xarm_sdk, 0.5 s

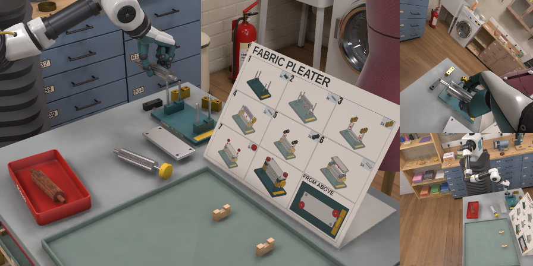R 477 -375 162, 0 0 -100, 82 57 0, 20, tips 16 30 124, 24 65 125, 7 65 125, -10 43 56, -22 42 51. Base. Camera 356 -1706 786, 15 84 -52, 98 -18 0
arm.set_servo_cartesian([476.6, -374.7, 161.9, -179.9, -0.1, 125.0])
arm.set_gripper_position(178)
arm.move_thumb(15.6, 29.7, 124.0)
arm.move_index(24.1, 64.8, 125.0)
arm.move_middle(6.7, 64.8, 124.8)
arm.move_ring(-10.0, 43.2, 55.6)
arm.move_little(-22.0, 42.4, 50.7)
base.move(0.0, 0.0, 0.0)

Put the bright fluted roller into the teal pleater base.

arm.set_servo_cartesian([476.6, -374.6, 163.2, -180.0, -0.1, 125.0])
arm.set_gripper_position(48)
arm.move_thumb(17.8, 55.6, 114.0)
arm.move_index(22.2, 51.8, 120.8)
arm.move_middle(5.9, 51.9, 119.6)
arm.move_ring(-10.2, 43.5, 55.5)
arm.move_little(-21.7, 42.4, 50.7)
base.move(75.6, 23.1, -4.1)
